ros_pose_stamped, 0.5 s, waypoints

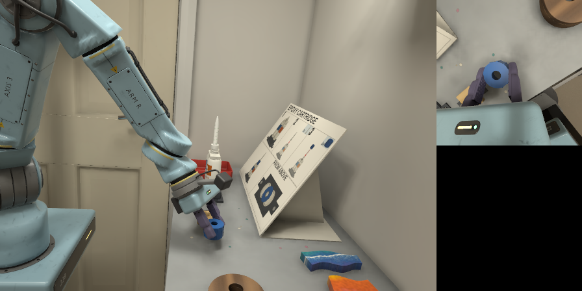R 500 -110 896, 51 -28 -81, -48 -88 0, 38. Camera 435 -650 1222, 11 96 -26, 99 -9 9
pose: {position: {x: 0.4999, y: -0.1100, z: 0.8959}, orientation: {x: 0.923, y: -0.235, z: 0.296, w: 0.075}}
gripper: {position: 0.0378}

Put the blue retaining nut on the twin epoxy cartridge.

pose: {position: {x: 0.5089, y: 0.0020, z: 1.0475}, orientation: {x: 0.936, y: -0.179, z: 0.299, w: 0.053}}
gripper: {position: 0.0000}
